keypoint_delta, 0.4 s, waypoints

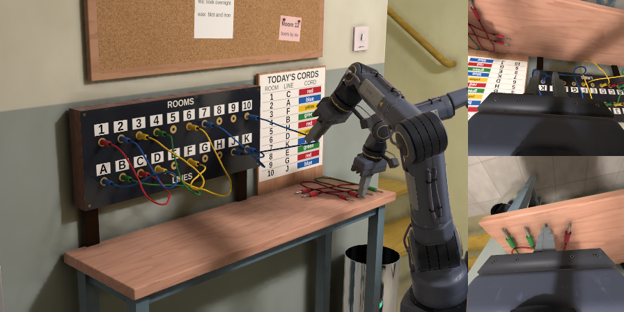R 401 605 1995, -16 97 21, -79 0 -62, 0. L 216 386 1785, -50 77 39, -65 -4 -76, 25. Base. Camera 630, 0 24 97, 100 0 0

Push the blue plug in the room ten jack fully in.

R501499500520501515481501484 L480489508508505506518502509 B500500500
